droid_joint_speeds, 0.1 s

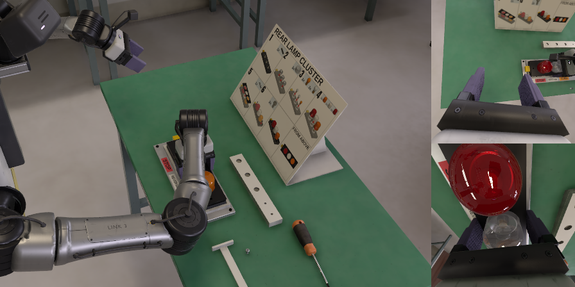R joints 72 9 -79 79 -109 95 -21, 551 24 868, 0 0 -100, 100 -3 0, 79. L joints 56 72 -42 129 -117 71 39, 499 329 1061, 70 -17 -69, -23 -97 0, 66. Torso joints 278. Base. Camera 169 -932 1979, 30 65 -70, 91 -41 1

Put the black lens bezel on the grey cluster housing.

[-0.02, 0.00, -0.01, -0.01, -0.02, -0.02, -0.01, 0.26, 0.00, 0.00, 0.00, 0.00, 0.00, 0.00, 0.00, 0.30, 0.000, 0.000, 0.000, 0.00]
